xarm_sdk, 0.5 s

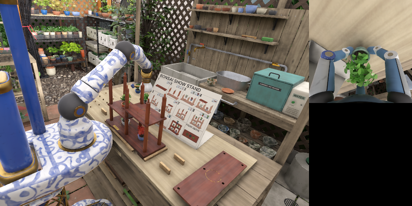R 591 197 54, 1 -1 -100, 92 39 0, 39, tips 0 -28 146, 23 13 146, -24 14 145. Base. Camera -127 -695 640, 60 66 -46, 77 -64 8
arm.set_servo_cartesian([591.2, 197.1, 53.9, 179.7, 0.8, 112.9])
arm.set_gripper_position(232)
arm.move_thumb(0.0, -27.5, 146.1)
arm.move_index(23.4, 13.3, 145.8)
arm.move_middle(-24.1, 13.9, 145.4)
base.move(0.0, 0.0, 0.0)

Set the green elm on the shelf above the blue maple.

arm.set_servo_cartesian([537.5, 191.3, 165.4, 179.7, 0.8, 113.0])
arm.set_gripper_position(143)
arm.move_thumb(0.0, -18.2, 143.2)
arm.move_index(11.0, 6.4, 141.0)
arm.move_middle(-12.3, 7.3, 141.1)
base.move(-0.1, 0.2, 0.0)
